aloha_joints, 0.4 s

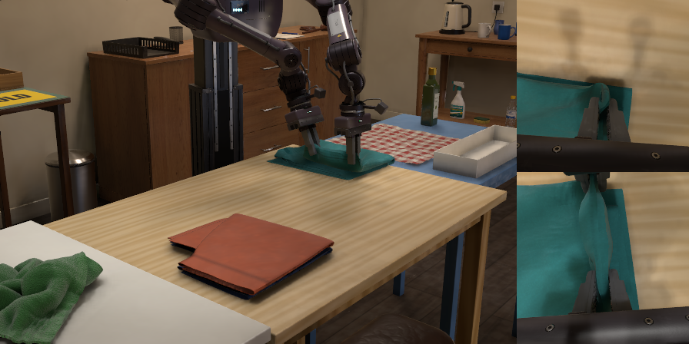R joints 81 15 -115 90 -48 -31 140, 512 4 49, 42 12 -90, 33 -94 3, 14. L joints 78 -8 -119 26 -62 15 151, 634 48 47, 9 0 -100, 32 -95 3, 9. Torso joints 778. Base. Camera 2062 -1056 582, -83 47 -30, 49 87 -1
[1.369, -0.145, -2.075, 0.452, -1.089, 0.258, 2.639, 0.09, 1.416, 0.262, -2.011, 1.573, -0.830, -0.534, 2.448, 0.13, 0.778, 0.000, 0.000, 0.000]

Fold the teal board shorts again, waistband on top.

[1.357, -0.173, -2.093, 0.405, -1.085, 0.279, 2.632, 0.07, 1.413, 0.268, -2.015, 1.573, -0.823, -0.535, 2.440, 0.09, 0.778, 0.000, 0.000, 0.000]
